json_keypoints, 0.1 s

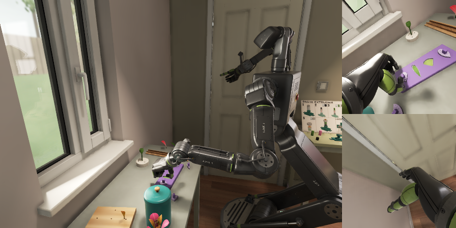R 434 -287 465, 93 14 -35, 5 -97 -25, 96, tips 15 -12 123, 21 106 124, 4 106 125, -13 107 122, -28 104 102. L 346 525 56, 12 -18 -98, -97 -24 -7, 13, tips 18 -27 106, 18 -67 108, 7 -43 74, -10 -40 66, -21 -39 59. Base. Camera -188 1086 577, 62 -73 -27, -77 -64 -2
{"right": {"points": [322.7, -303.1, 507.0, 431.3, -230.8, 479.5, 436.6, -342.9, 450.2], "thumb": [14.9, -12.0, 123.1], "index": [21.1, 105.6, 124.2], "middle": [3.9, 106.3, 125.3], "ring": [-12.5, 106.7, 121.6], "little": [-28.1, 104.4, 102.2]}, "left": {"points": [331.5, 546.4, 172.9, 329.7, 520.5, 54.6, 361.7, 528.6, 56.9], "thumb": [17.6, -27.0, 106.3], "index": [17.8, -66.9, 107.7], "middle": [6.6, -43.2, 74.1], "ring": [-10.1, -40.0, 65.9], "little": [-21.4, -39.3, 59.2]}, "base": [0.0, 0.0, 0.000]}

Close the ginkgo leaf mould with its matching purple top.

{"right": {"points": [322.5, -303.2, 507.2, 430.9, -230.9, 479.6, 436.2, -342.9, 450.2]}, "left": {"points": [316.6, 545.1, 204.0, 316.4, 528.2, 84.1, 349.0, 531.8, 88.1], "thumb": [17.6, -26.9, 106.3], "index": [17.8, -67.0, 107.6], "middle": [6.7, -43.3, 73.5], "ring": [-10.1, -40.5, 65.4], "little": [-21.4, -39.0, 59.2]}}
